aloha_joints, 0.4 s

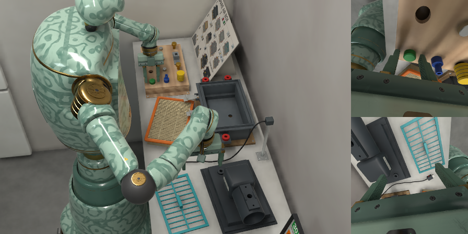R joints 70 68 -66 123 120 -116 -2, 390 -309 219, 1 0 -100, -100 -5 -1, 110. L joints -30 57 6 130 91 -87 -35, 241 311 60, 1 -34 -94, 100 6 -1, 43. Torso joints 361. Base. Camera 245 -1229 1397, 4 70 -72, 100 -7 -1
[-0.530, 0.993, 0.105, 2.265, 1.586, -1.520, -0.613, 0.39, 1.221, 1.181, -1.161, 2.138, 2.091, -2.018, -0.037, 1.00, 0.361, 0.000, 0.000, 0.000]

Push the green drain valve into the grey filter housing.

[-0.527, 0.994, 0.101, 2.264, 1.586, -1.521, -0.620, 0.03, 1.221, 1.181, -1.161, 2.138, 2.091, -2.018, -0.037, 1.00, 0.361, 0.000, 0.000, 0.000]
